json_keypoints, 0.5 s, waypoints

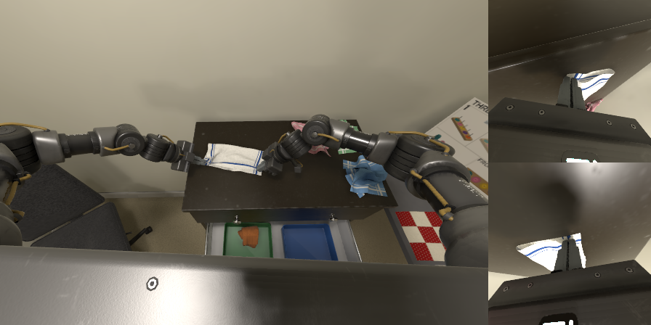R 515 -45 406, 8 49 -87, -98 17 0, 2. L 534 194 406, 27 -55 -79, 89 -16 42, 2. Base. Camera 120 3 1053, 54 2 -84, 4 -100 0
{"right": {"points": [505.1, -104.2, 510.3, 525.7, -47.0, 406.3, 504.5, -43.2, 406.4]}, "left": {"points": [501.3, 260.8, 500.3, 543.9, 192.6, 410.5, 524.4, 196.0, 401.3]}, "base": [0.0, 0.0, 0.000]}

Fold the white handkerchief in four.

{"right": {"points": [505.3, -103.3, 510.7, 535.8, -48.7, 406.2, 494.9, -41.5, 406.3]}, "left": {"points": [500.7, 260.7, 500.1, 550.2, 191.3, 413.6, 516.4, 197.2, 397.8]}, "base": [0.1, 0.0, 0.000]}
